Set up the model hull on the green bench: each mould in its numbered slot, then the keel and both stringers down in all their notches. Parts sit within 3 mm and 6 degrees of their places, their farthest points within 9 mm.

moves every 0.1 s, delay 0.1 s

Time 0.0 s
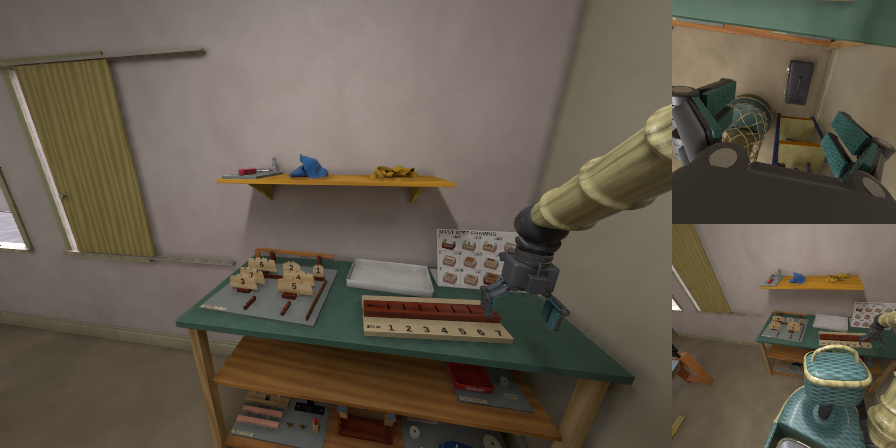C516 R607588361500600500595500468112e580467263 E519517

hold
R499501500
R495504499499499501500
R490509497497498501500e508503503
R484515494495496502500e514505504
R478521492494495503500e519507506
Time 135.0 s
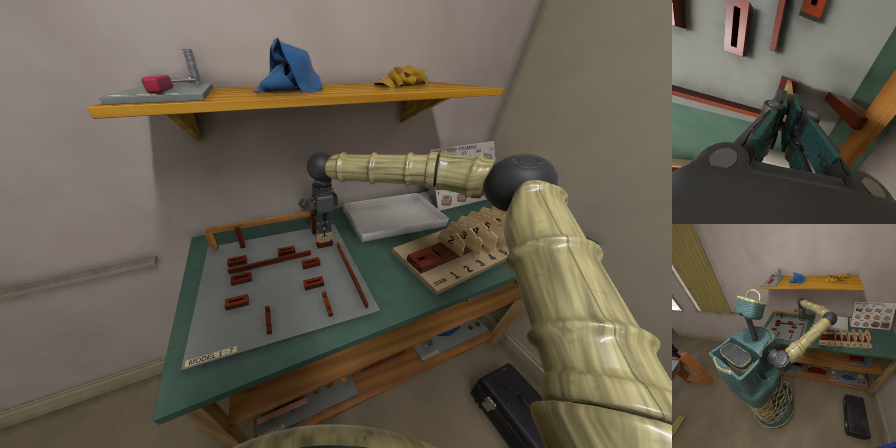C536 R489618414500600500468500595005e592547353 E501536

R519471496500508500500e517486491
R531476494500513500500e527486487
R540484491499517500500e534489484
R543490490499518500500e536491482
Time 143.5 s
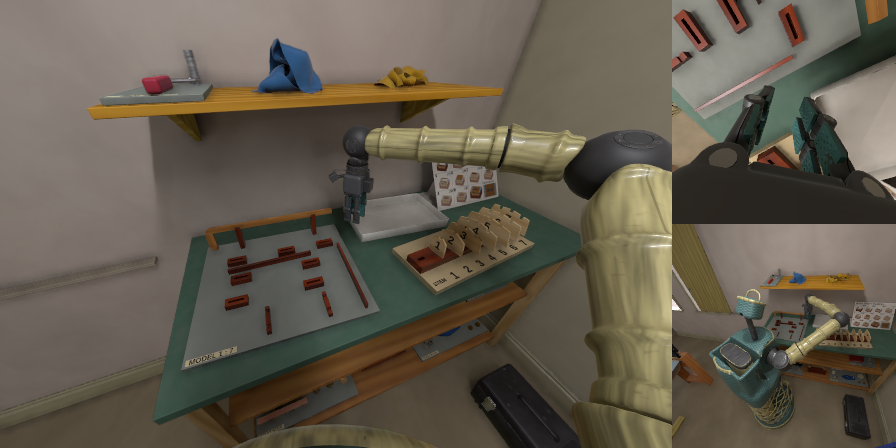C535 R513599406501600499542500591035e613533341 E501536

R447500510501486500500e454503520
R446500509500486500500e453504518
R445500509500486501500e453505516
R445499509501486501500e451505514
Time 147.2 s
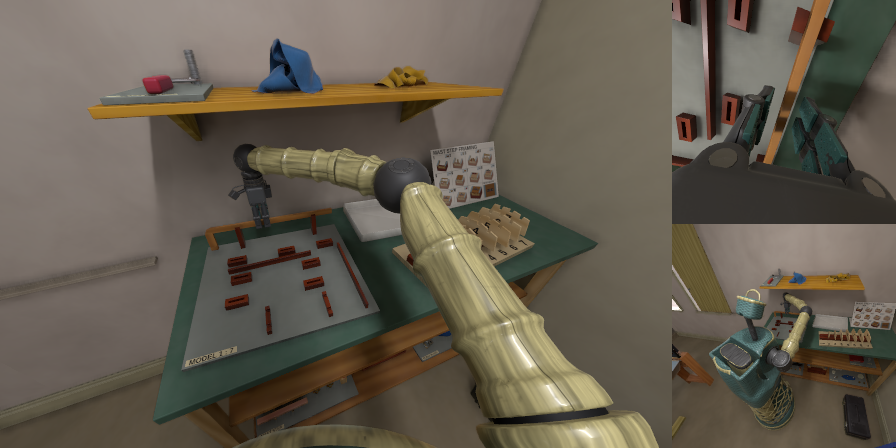C535 R432616420500600500469500595035e535550357 E501536

R500504499e500506502
hold
R500500500
R500499500500500500464
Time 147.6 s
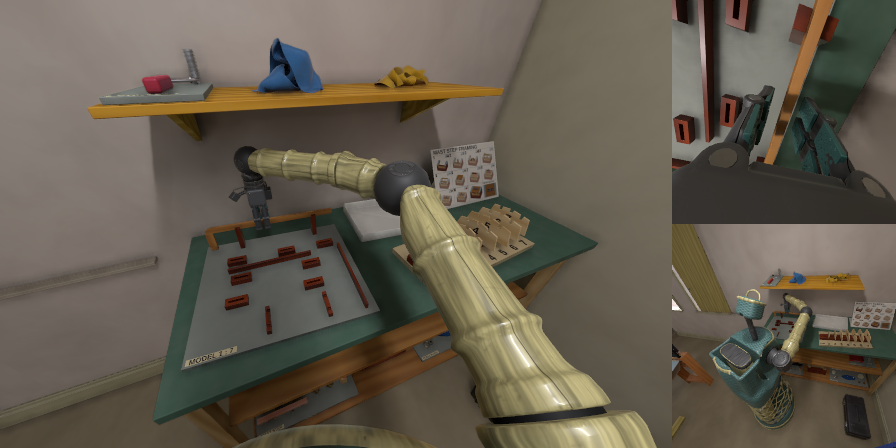C535 R432617420500600500469500595036e535552358 E501536

hold
hold
hold
hold
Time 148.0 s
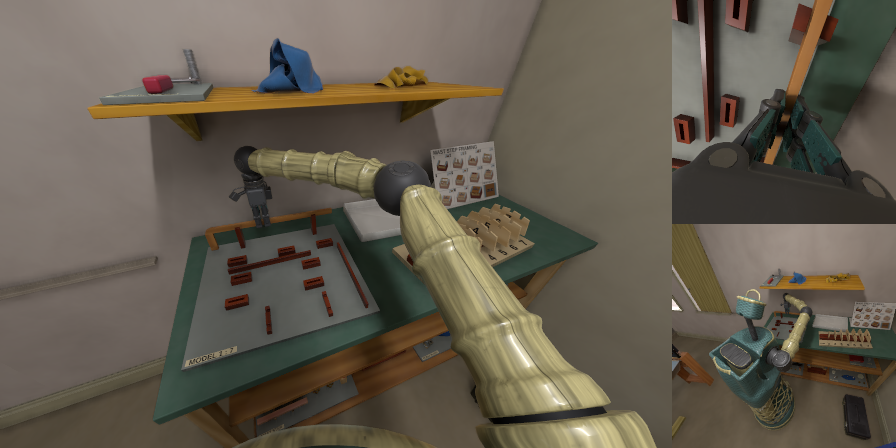C535 R432617420500600500469500595009e535552358 E501536

hold
R501489500
R504477500
R515471498
R529473497e529485501
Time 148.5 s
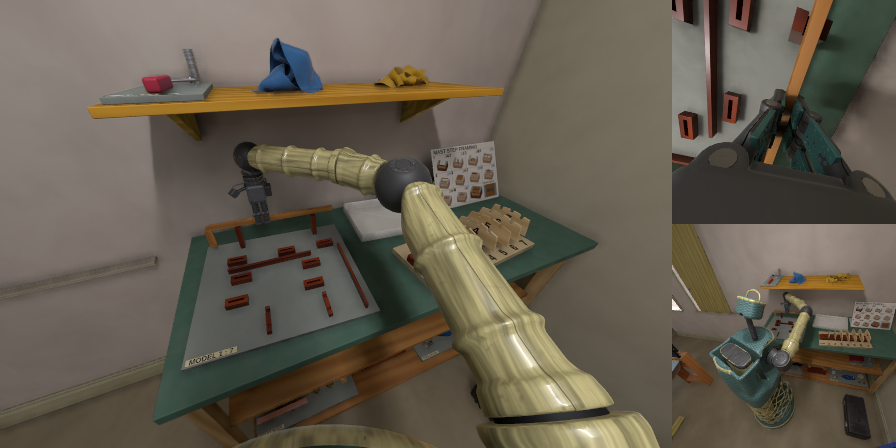C536 R433612420500600500469500595009e536549357 E501536

R543479497e543488502
R551487496499499500500e552489500
R554492495499498500500e553491499
R554494495e553494497
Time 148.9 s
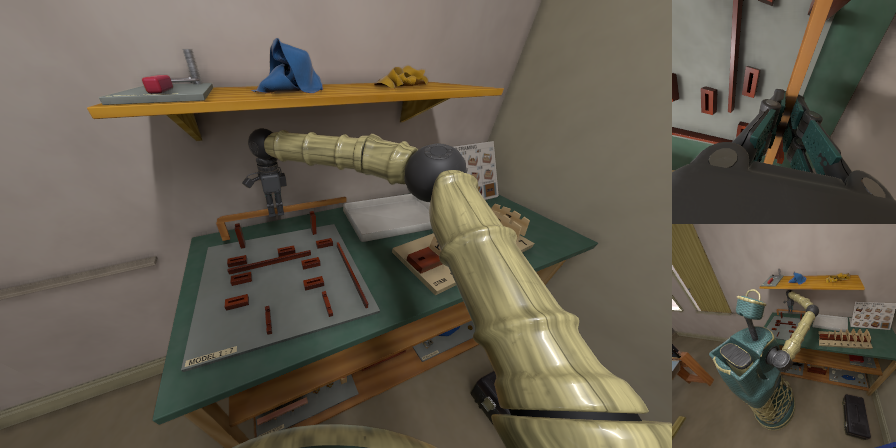C536 R449604418500600501468499595009e553543357 E501536

R554497496499499500500e552496495
R554497496499499500500e550497493
R555497496499498500500e550499491
R554497495e548498489
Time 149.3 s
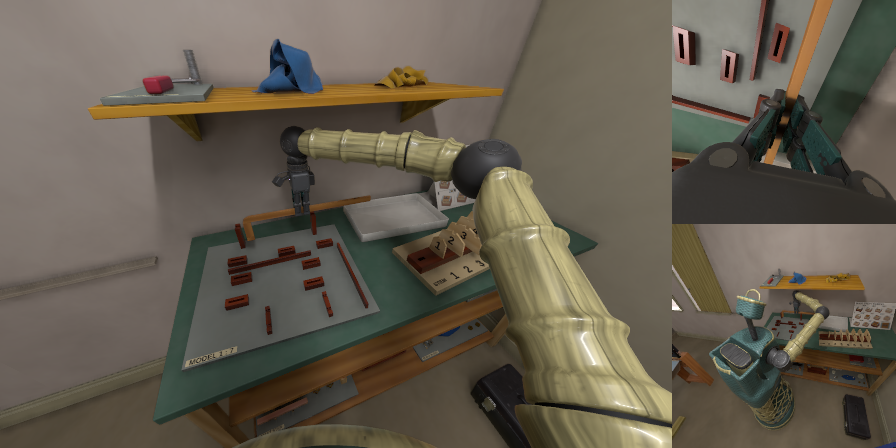C535 R473602417500600500467500594009e577541355 E501536

R554497495e547498487
R554498495500499499500e547500485
R554498496e544500484
R554498496499499500500e543502483
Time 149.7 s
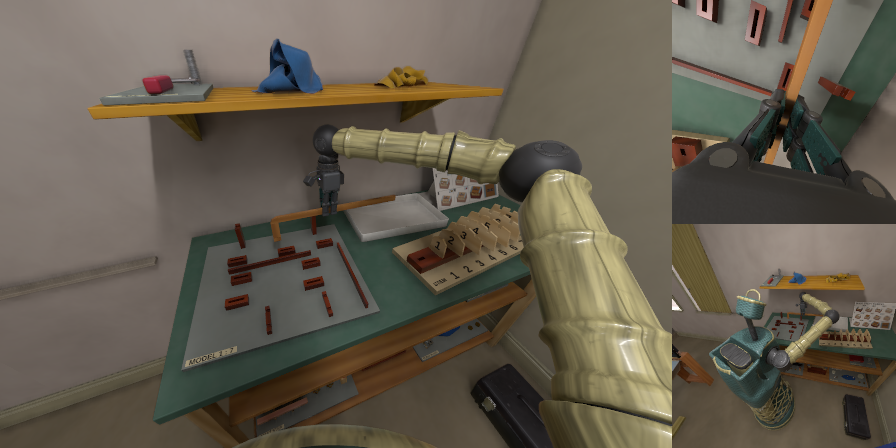C535 R497601415500600500465500594009e598540350 E501536

R554497496499498500500e543502481
R554497496e541503480
R554497496500499499500e539501478
R553498495e538503477
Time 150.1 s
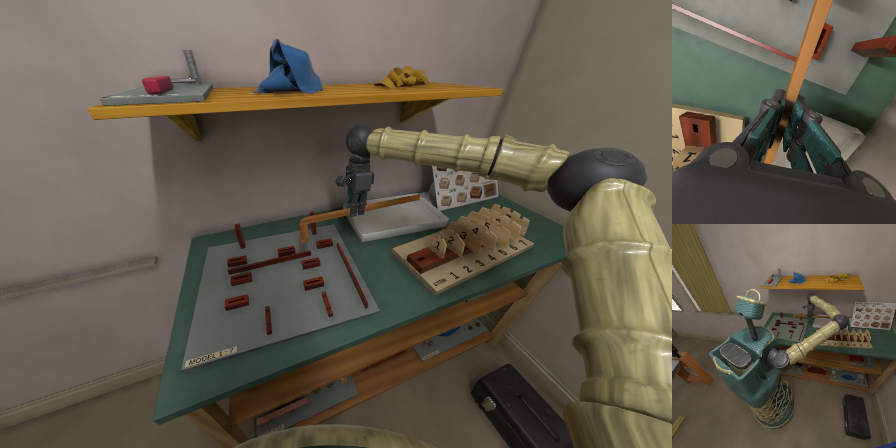C535 R520600414499600500463500593009e617541341 E501536

R554497495500499500500e537505477
R554497495499498500500e535505476
R554497496e533504475
R553498496500499499500e531504475
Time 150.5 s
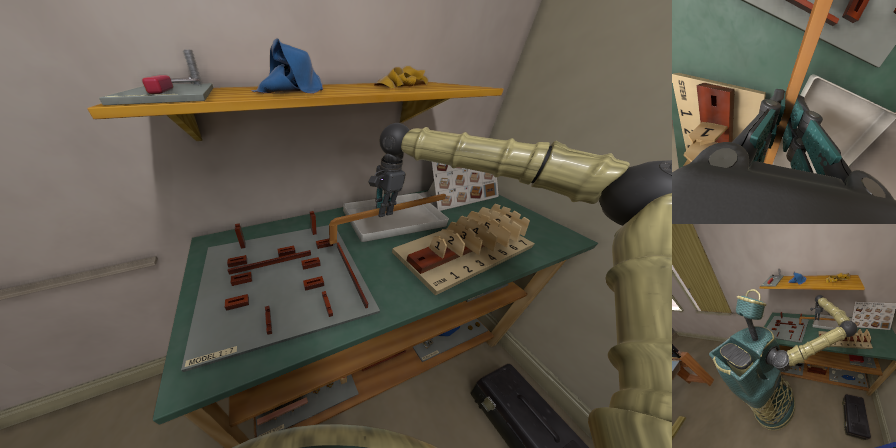C535 R544599412499600500461500592009e634543331 E501536

R553497496500499499500e530506475
R553497495e529506474
R554497495500499500500e527506474
R553497496500498500500e525506474
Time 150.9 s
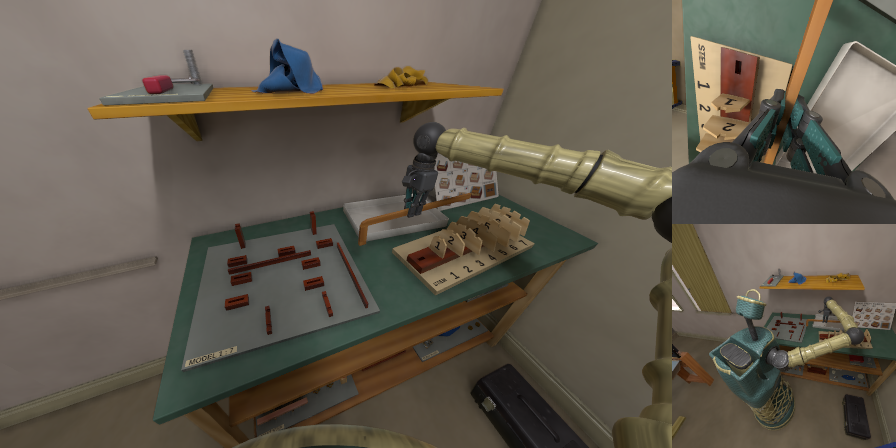C535 R568598410499600500459500591009e648545320 E501536

R553498496e523507475
R553499496500499499500e521507476
R553501495e520508476
R552504495500499500500e518509478
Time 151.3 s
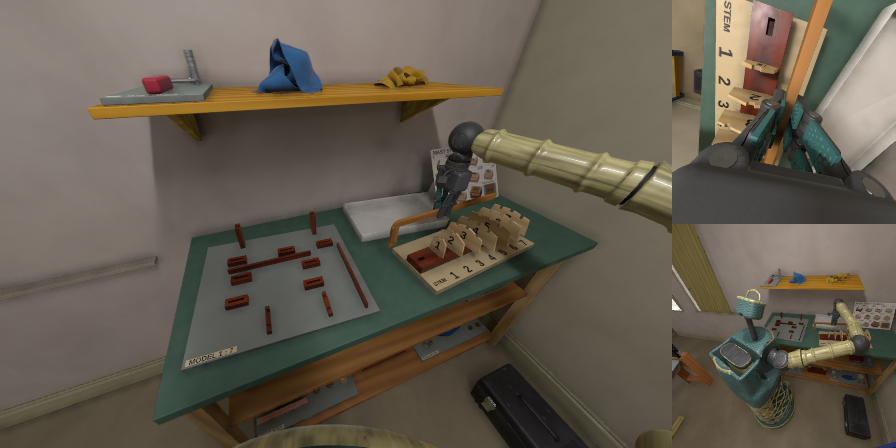C535 R591597409499600500457500590009e658548308 E501536

R545511496499499500500e516511480
R537517497
R522519499500499499500
R510517499
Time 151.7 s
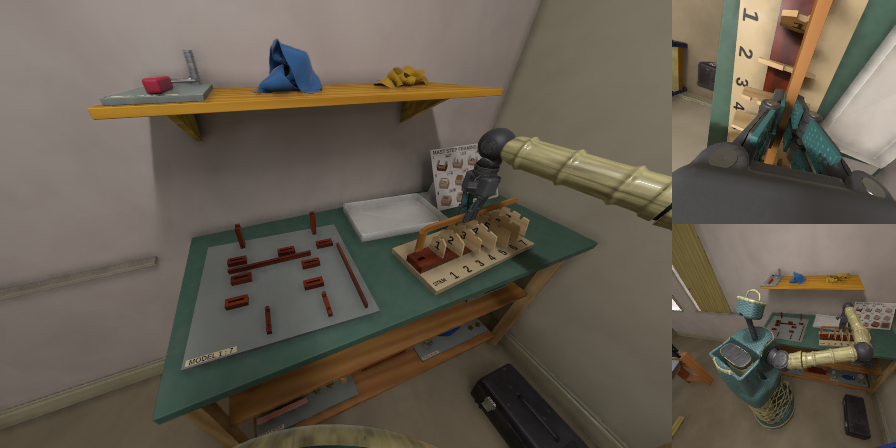C535 R611602407499600499456501590009e665553300 E501536

R502510499
hold
hold
hold
hold
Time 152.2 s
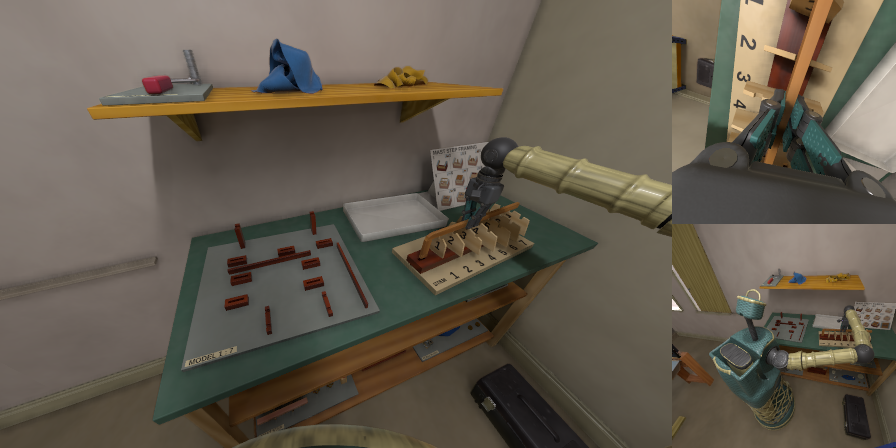C535 R614607407500600499455501590009e666554299 E501536

R498499500
R497499499
hold
hold
hold
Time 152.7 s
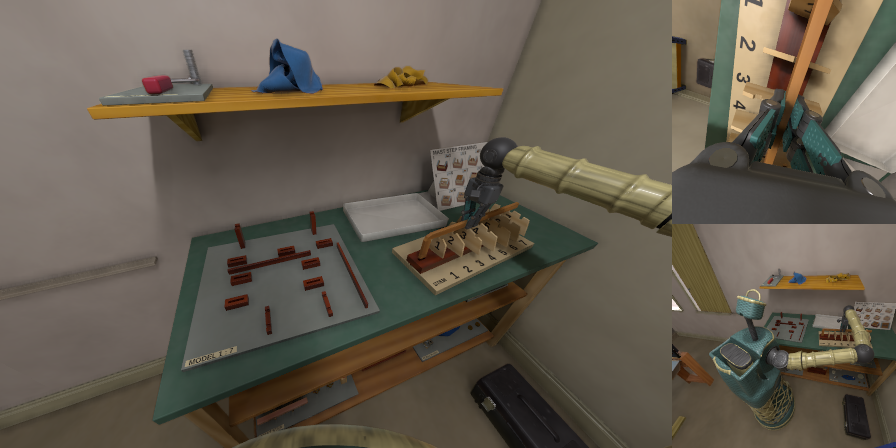C535 R614607407500600499455501590009e666554299 E501536

hold
R499500500
R499502500
R499503500
R499504500
R499504500
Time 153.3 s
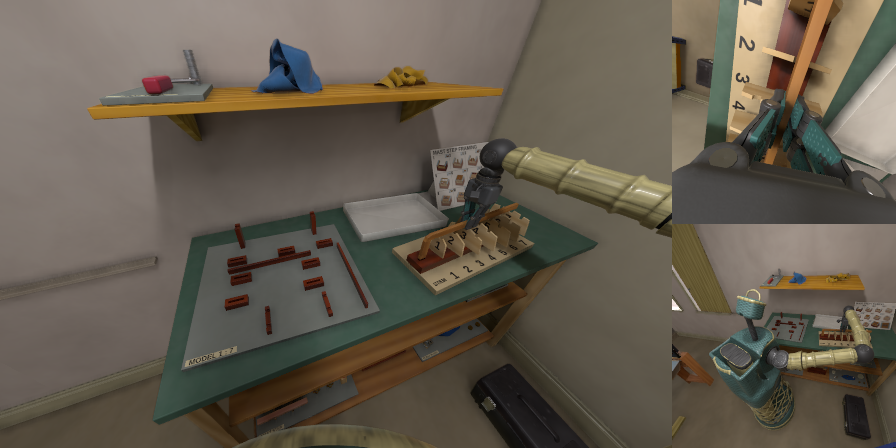C535 R614608407500600499455501590009e666555299 E501536

R499505500
R499505499
R499504499
R500504500500500500500
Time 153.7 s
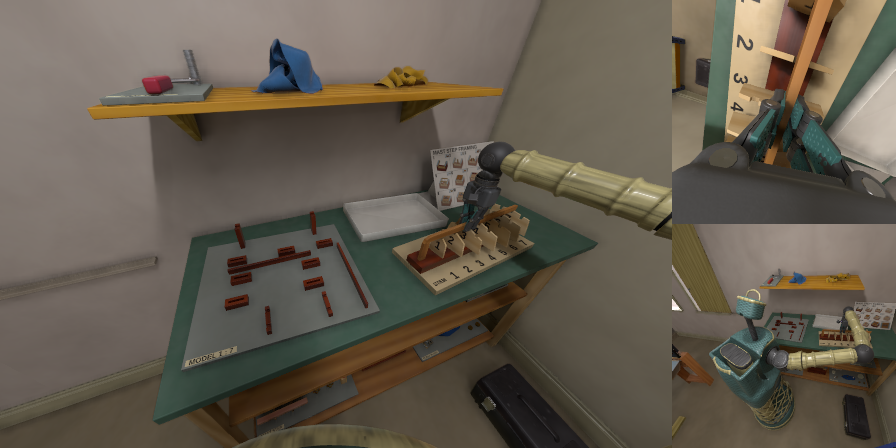C535 R614610407500600499456501590009e666555299 E501536

R500506500
R499506500500500500500
R499506500
R500506500
